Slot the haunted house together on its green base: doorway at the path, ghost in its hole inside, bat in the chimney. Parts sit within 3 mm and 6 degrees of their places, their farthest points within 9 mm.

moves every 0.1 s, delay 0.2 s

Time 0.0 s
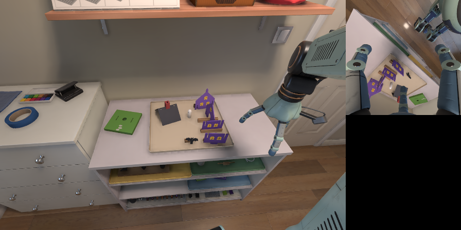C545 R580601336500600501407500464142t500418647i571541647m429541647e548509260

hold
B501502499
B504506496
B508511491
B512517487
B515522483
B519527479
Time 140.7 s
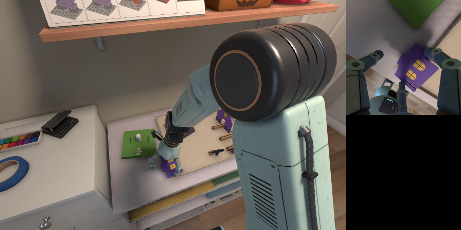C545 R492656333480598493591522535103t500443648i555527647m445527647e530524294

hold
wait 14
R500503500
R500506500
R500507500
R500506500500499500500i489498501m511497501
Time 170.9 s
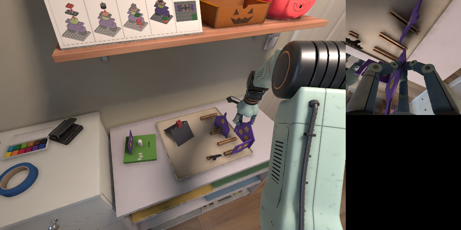C545 R585643384503600501592497539000t500490643i505504642m495504642e563534313

hold
hold
hold
hold
hold
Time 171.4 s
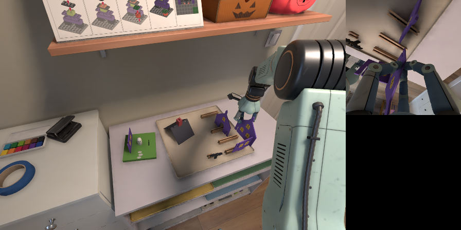C545 R586640383503600501592497539000t500490643i505504642m495504642e563533311

hold
R500498500
R500489499
R497479499500499500500
R488479500500497500500
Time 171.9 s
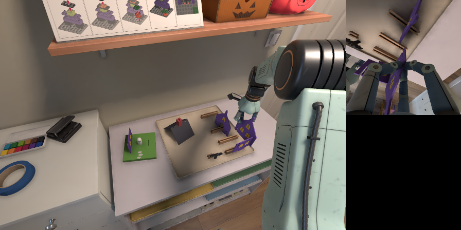C545 R586639383503600501592497539000t500490643i505504642m495504642e563533311

R477485500500494500500
R463493501499490500500
R452497500499488500500
R446500500500486500500
R444500500500485500500
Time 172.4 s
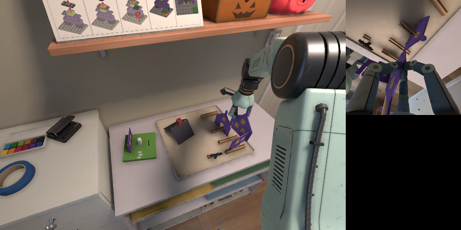C545 R573631383503600501587497549000t500490643i505504642m495504642e558529307

R445500500499486500500
R446500500499486500500
R446500500500486500500
R446500500500486501500
R445500500499485501500
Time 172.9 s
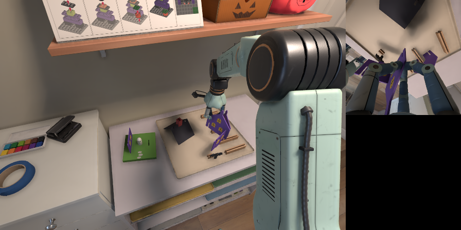C545 R543631382504600502571496571000t500490643i505504642m495504642e547528305

R444501500499485500500
R445501500500486500500
R445500500500486500500
R445500500499486500500
R445500500499485500500
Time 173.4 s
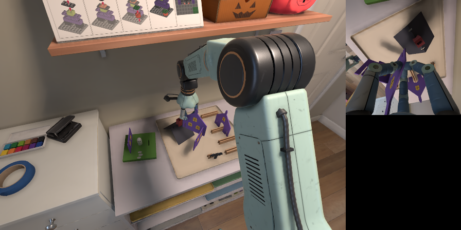C545 R514631381504600502549496587000t500490643i505504642m495504642e535530306

R446500500500485501500
R445500499500486501500
R445500499499486500500
R445500500499486500500
R445501501500486500500
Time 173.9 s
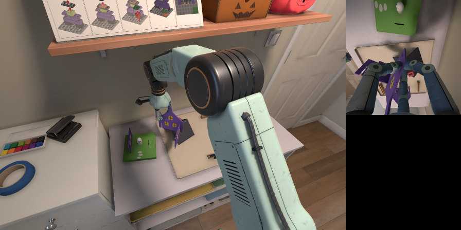C545 R483631380503600502524497597000t500490643i505504642m495504642e523537308

R445501500500485500500
R447500500500486501500
R450501500500487501500
R461504500500489500500
R472506500500492500500
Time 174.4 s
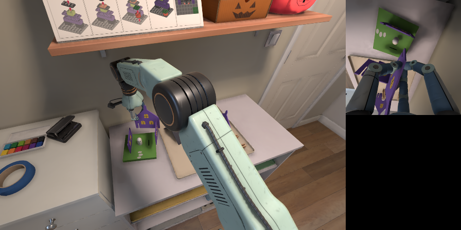C545 R454631380503600502497498600000t500490643i505504642m495504642e507551312

R485503500
hold
hold
R501500500
hold
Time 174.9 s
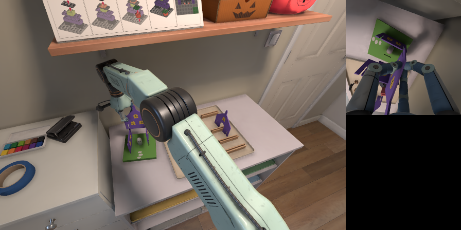C545 R444633379503600502488498599000t500490643i505504642m495504642e499561313

hold
R500503500
R500506500500500499500
R500508500
R499507500
R500504500
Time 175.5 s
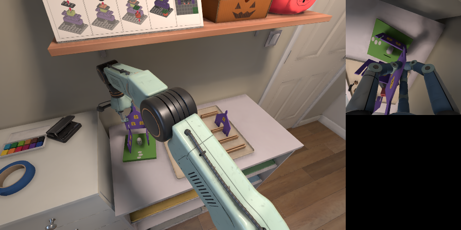C545 R444634379503600502488498599000t500490643i505504642m495504642e499562313

hold
hold
hold
R500505500
R499509500
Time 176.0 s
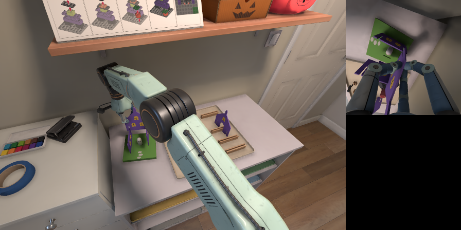C545 R444636379504600502488498599000t500490643i505504642m495504642e499562314

R499511500
R498511500
R499510500
R499509500
R500505500
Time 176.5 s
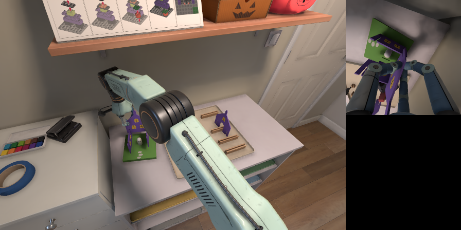C545 R443641379504600502488498599000t500490643i505504642m495504642e498564314

hold
hold
R500501499
R500503499501501501500
R500505499
R501505500
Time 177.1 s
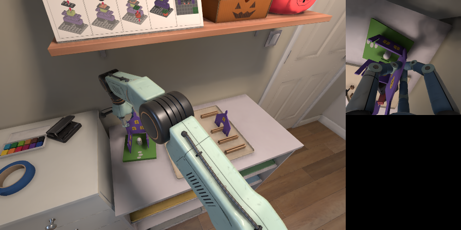C545 R443643379504600502488498599000t500490643i505504642m495504642e498565314

R500506500
R500506500
R500504499501500500500
hold
hold
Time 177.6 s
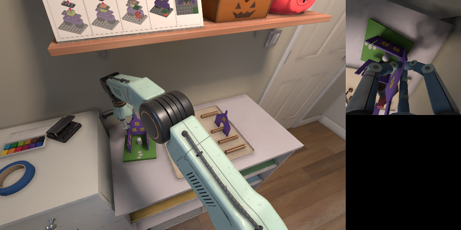C545 R443646379503600503489497599000t500490643i505504642m495504642e498564314

Rm522486481
hold
R500500500
R500501500
R499501500
hold
R499500500
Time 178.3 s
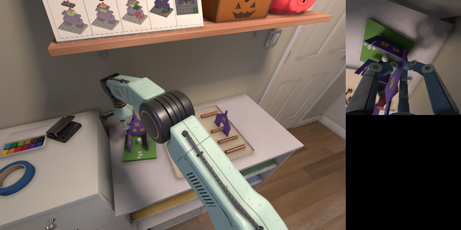C545 R443647379503600504489496599000t500490643i505504642m495504642e498564314

R499501500
hold
hold
hold
R501499500499500501500
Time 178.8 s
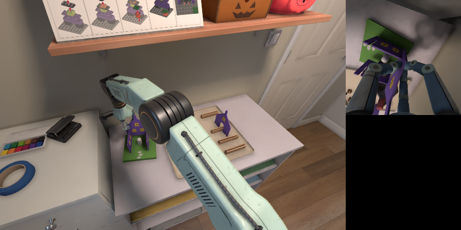C545 R443647379503600504489496599000t500490643i505504642m495504642e498564314

hold
R501499500500500501500
R500499500500500502500
R500499500
R501499500500500501500
R501500500500500501500
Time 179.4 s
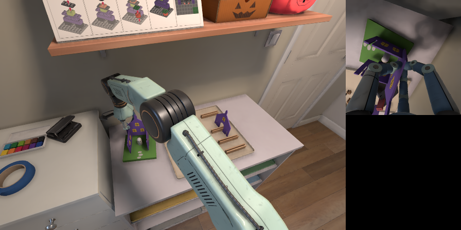C545 R443647379501600504489497599000t500490643i505504642m495504642e499563314

hold
R500500500500500501500
hold
hold
hold
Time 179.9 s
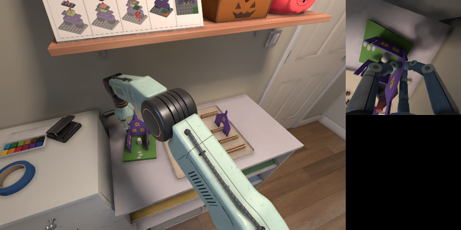C545 R443646379499600503489496599000t500490643i505504642m495504642e500562314

hold
R500500499
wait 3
R499501499
hold
R500502499
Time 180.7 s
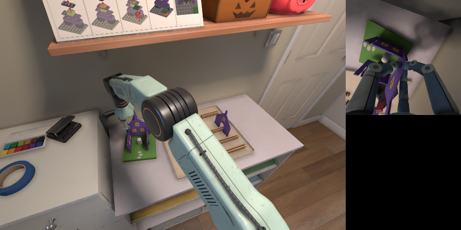C545 R443646379499600504489496599000t500490643i505504642m495504642e500562314

hold
Rt500519489
R500503500
hold
Rt500519488
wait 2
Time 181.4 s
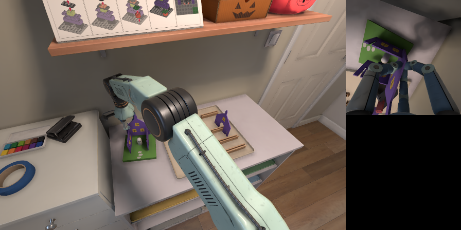C545 R443647379499600504489496599000t500490643i505504642m495504642e499562314

R500501500
R500500500
hold
hold
R501500500
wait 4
R501500500
hold
hold
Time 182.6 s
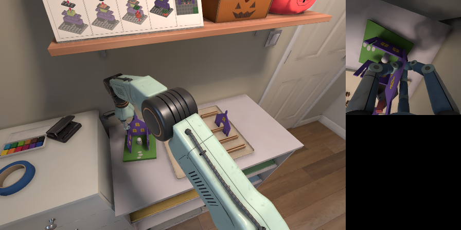C545 R443647379499600503489496599000t500490643i505504642m495504642e500562314

hold
Rt500510495i488493492m512492492
Rt500501500i499500500m501500500
Rt500498500i501501500m499501500
hold
Rt500500499
hold
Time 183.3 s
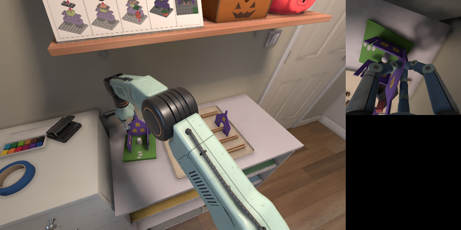C545 R444647379499600503489496599003t500488644i507505643m493505643e500562314

hold
Rt500490502i509504502m491504502
Rt500486502i512506503m488505503
Rt500489502i512506503m488506503
Rt500496501m492504502
Ri504502501
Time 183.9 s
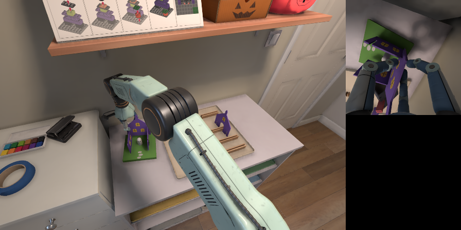C545 R444647379499600503489496599023t500477645i515510645m485509645e500562314

Rt500500501
Ri502500501
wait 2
R496487500t500501500i499500500
R493475499i499500500
R493471497501499500500
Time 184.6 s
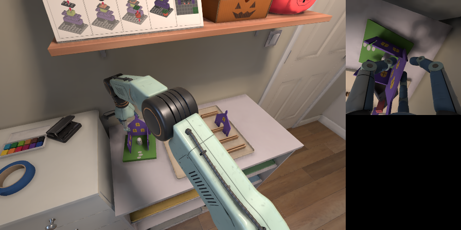C545 R444646379499600503489497599033t500475647i522512647m479512646e500562314

R495474495501497500500
R498483490501492500500
R501491484502487500500
R504495479503484500500
R505497478503482500500t500501500
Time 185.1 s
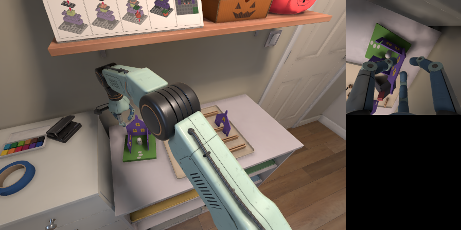C545 R441634375498600505481495598032t500476647i521512646m479512646e500556311

R508499483503481500500t500504498i495497498m504497498
R510502489503481499500t500501500i500499500m499500500
R512503492503482499500t500503499i496498499m503498499
R512504494503482499500t500505498i494496497m506497498
R513504495504481499500t500499501i501501501m500500501
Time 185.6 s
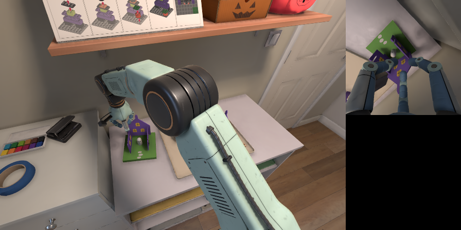C545 R445634367496599511449489585028t500478646i519511646m480511645e505543303

R513504495504481498500
R514504495504481498500
R514505495503482498500
R513504495503482498500
R513504495504482498500
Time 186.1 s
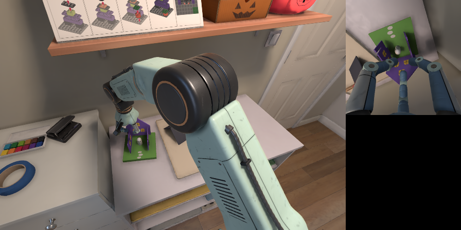C545 R452636364494598516423485561028t500478647i519511647m481511646e510536299

R513504496504482497500
R513505497504482497500
R513505499504482497500
R514505501505482497500
R515506503505482497500
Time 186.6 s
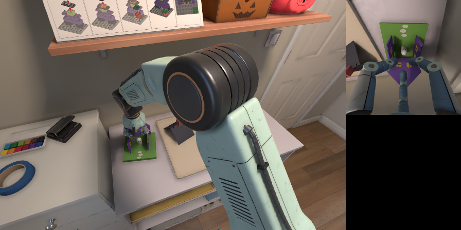C545 R459638363492597521406485531029t500477647i519511647m481511646e515531297

R514507504504482496500
R513507505504482496500
R512508505504484497500
R509510504504487497500
R505509503503491498500
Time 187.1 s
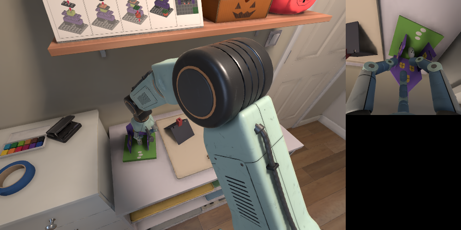C545 R467642365490596526401490496029t500477647i519511647m481511646e518529296

R502506501501495499500
hold
hold
hold
R499509502500500499500t500501500
R498518504
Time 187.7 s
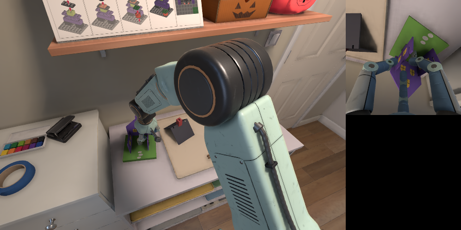C545 R469645366489595528401493484029t500477647i519511647m481511646e519530297

R497526505
R498528504t500504500i496498500m504498500
R499527503t500506498i493496497m506497498
R499522503t500503500i497498500m503498500
R499518503t500506498i493496497m506496497
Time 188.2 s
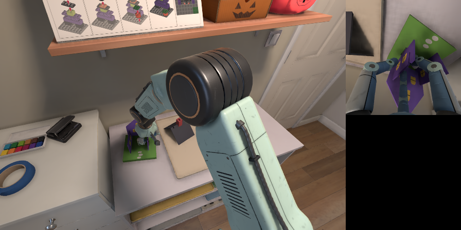C545 R468655368490595528401494484027t500479647i519511647m481511646e515535302

R499513502t500511496i488493494m512493494
R499507501t500498500i502501501m499501501
Rt500494502
Rt500492503i508504504m492504504
Rt500502501i499499502m501499502
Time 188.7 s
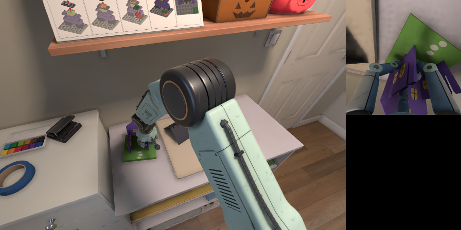C545 R467663369489595528401494484006t500488644i509506643m490506643e512540306

hold
Rt500506500i495497500m505497500
Rt500505500i494497499m506497499
Rt500505500i494497499m505497499
Rt500505500i495497500m505497500
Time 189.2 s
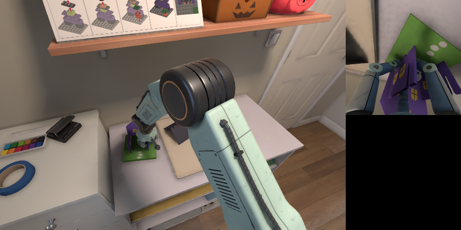C545 R467663369489595528401494484012t500486647i512507647m488507647e512541306

Rt500500499i500499499m505497499
Rm506496499
R500501500t500510495i488493493m511493493
Rt500519491i479488486m519488486
Rt500524486i473484480m525485479
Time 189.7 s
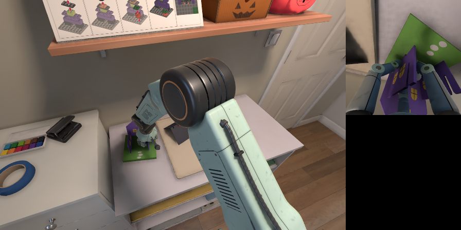C545 R467663369489595528401494484006t500488647i510506647m492505648e512541306

Ri476484481m524485480
Rm523484480
Rt500522487
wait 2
R499500500500501499500
R499500501501501498500
R499500502501501497500i478483482
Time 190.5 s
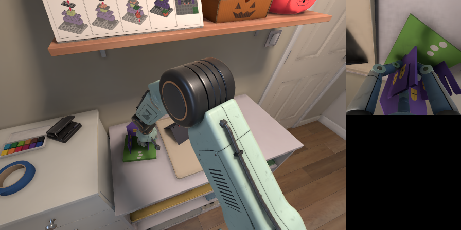C545 R467664369489595528401494484000t500491646i505505646m494505646e512541306

hold
R499500501500500498500
R499500501501500498500
hold
Rm522483480
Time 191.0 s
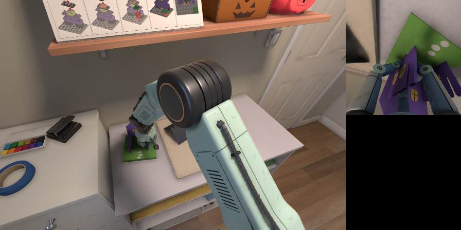C545 R467664369494595529401498486000t500491647i506504646m494505646e510542306

hold
hold
R500500500499501500500
Rt500522486i479483482
R501501500499501499500
hold
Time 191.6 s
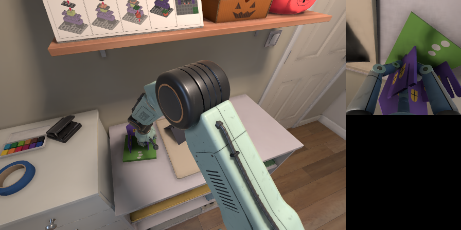C545 R466664370495595530401499486000t500491647i506504646m494504646e510542306

hold
R501501500
hold
Ri480482482m521482480
hold
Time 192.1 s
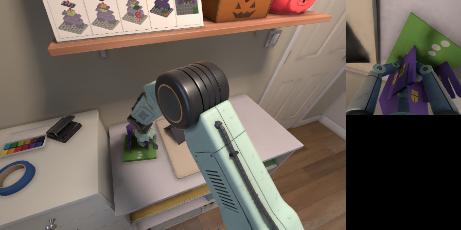C545 R467664370496596529401499487000t500491647i506504646m494505646e510542306

hold
R500501500501501500500t500524485i478481481m523481479
R500501500502502499500
R500500499502503498500
R500500500501503498500
R500500500501503499500
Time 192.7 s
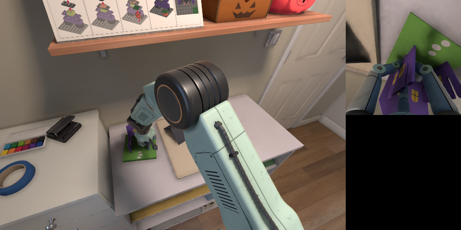C545 R467664369497595531401500489000t500491647i506504646m494504646e510542306

R500501500500502499500
R500501500499501499500t500525484m522480478
R500501501
R500501501499500500500
R500502501499499500500
